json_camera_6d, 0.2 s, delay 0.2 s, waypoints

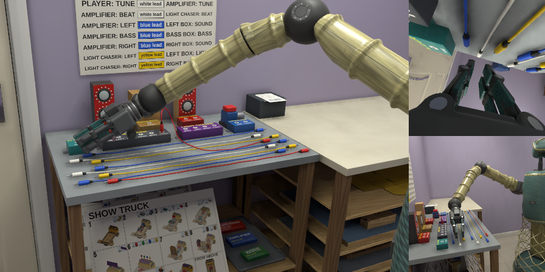R -338 17 1218, -81 55 -19, 42 32 -85, 21. Base. Camera 503, 3 -94 -34
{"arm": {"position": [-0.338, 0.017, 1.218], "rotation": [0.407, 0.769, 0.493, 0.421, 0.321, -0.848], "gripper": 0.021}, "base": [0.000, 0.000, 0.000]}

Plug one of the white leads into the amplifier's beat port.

{"arm": {"position": [-0.356, 0.040, 1.221], "rotation": [0.407, 0.764, 0.500, 0.424, 0.327, -0.844], "gripper": 0.020}, "base": [0.000, 0.000, 0.000]}
